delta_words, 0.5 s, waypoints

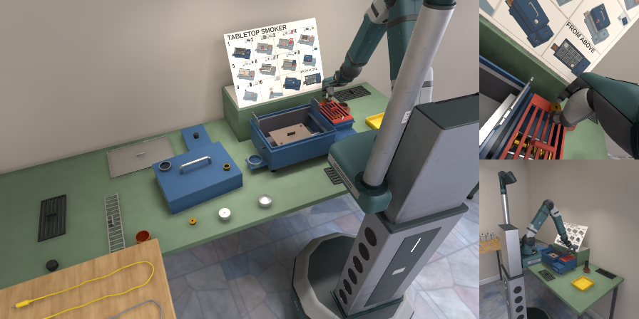R 364 801 1215, 0 100 1, -21 -1 98, 10, tips 16 29 124, 16 63 126, 7 45 62. Base. Camera 960, -2 69 72, 100 3 0

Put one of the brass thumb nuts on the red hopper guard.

R right 0 tipaway 0 open 6t493496500i506503500m500500503 B500500500
